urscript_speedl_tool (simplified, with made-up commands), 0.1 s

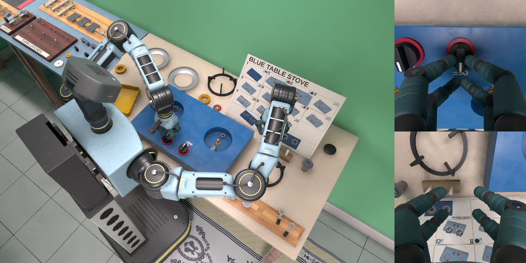R 244 967 593, -1 100 0, -81 0 59, 36, tips 19 -26 131, 19 26 131, -19 26 131, -19 -26 131. L -145 1017 631, 0 100 0, -80 0 59, 9, tips 19 13 131, 19 -12 131, -19 -6 131, -19 7 131. Base. Camera 1120, -3 85 53, 100 3 0

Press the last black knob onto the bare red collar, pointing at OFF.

right: speedl(in_tool([-0.111, -0.060, 0.134, 0.00, 0.00, 0.00]), a=5)
right: rq_move(172)
right: set_thumb([0.000, 0.000, 0.000])
right: set_index([0.000, 0.000, 0.000])
right: set_middle([0.000, 0.000, 0.000])
right: set_ring([0.000, 0.000, 0.000])
left: speedl(in_tool([-0.004, 0.006, -0.060, 0.00, 0.00, 0.00]), a=5)
left: rq_move(215)
left: set_thumb([0.000, 0.046, 0.002])
left: set_index([0.000, -0.048, 0.002])
left: set_middle([0.000, -0.065, 0.002])
left: set_ring([0.000, 0.059, 0.002])
set_base([0.000, 0.000, 0.00])
